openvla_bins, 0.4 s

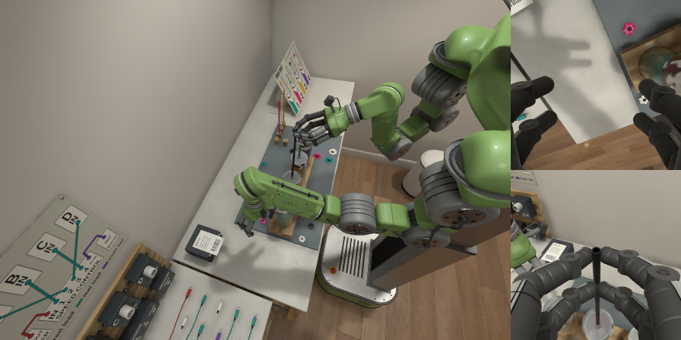R 142 -112 742, -84 31 44, 1 -81 58, 3, tips 19 -9 147, 18 10 148, -18 7 146, -18 -6 146. L 8 184 831, 8 58 81, 73 -58 35, 76, tips 18 46 146, 18 -46 147, -18 -46 146, -18 46 147. Base. Camera 1022, -8 -58 -81

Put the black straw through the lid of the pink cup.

132 157 169 128 128 128 0 128 128 128 128 128 128 128 128 128 128 128 128 128 128 128 128 128 128 155 128 128 128 128 128 128 128 128 128 128 128 128 128 128 128
